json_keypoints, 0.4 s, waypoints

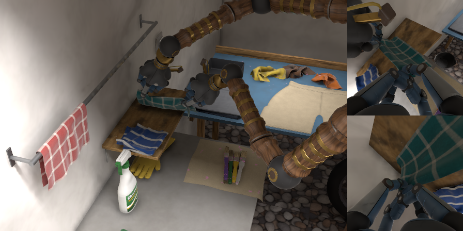R 897 -214 1203, 44 -11 -89, 5 99 -10, 0, tips 0 -4 175, -26 0 110, 0 15 180, 17 0 141. L 716 -218 1202, 69 -24 -69, -17 -97 17, 0, tips 0 1 173, -27 0 110, 0 -17 180, 14 0 140. Base. Camera 279 1205 2206, 27 -76 -59, -95 -32 -1
{"right": {"points": [843.9, -201.3, 1309.8, 896.6, -224.3, 1204.0, 897.7, -204.4, 1202.1], "thumb": [0.0, -4.1, 174.8], "index": [-25.7, 0.0, 109.8], "middle": [0.0, 14.5, 179.6], "ring": [17.2, 0.1, 141.0]}, "left": {"points": [633.3, -188.3, 1284.3, 713.8, -227.3, 1203.7, 717.3, -207.9, 1200.2], "thumb": [0.0, 1.2, 172.5], "index": [-26.8, -0.1, 110.3], "middle": [0.0, -16.8, 180.1], "ring": [14.4, 0.3, 139.7]}, "base": [0.0, 0.0, 0.000]}

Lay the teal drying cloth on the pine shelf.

{"right": {"points": [845.0, -155.9, 1281.4, 896.3, -183.4, 1175.9, 897.6, -163.5, 1173.3], "thumb": [0.0, 2.0, 171.0], "index": [-25.2, 0.0, 113.0], "middle": [0.2, 1.6, 172.6], "ring": [24.4, 0.1, 130.6]}, "left": {"points": [633.4, -145.4, 1255.3, 713.5, -186.5, 1175.4, 717.2, -167.2, 1171.7], "thumb": [0.0, -2.0, 170.2], "index": [-26.2, -0.2, 114.3], "middle": [-0.3, -4.9, 173.7], "ring": [20.7, 0.2, 128.8]}}
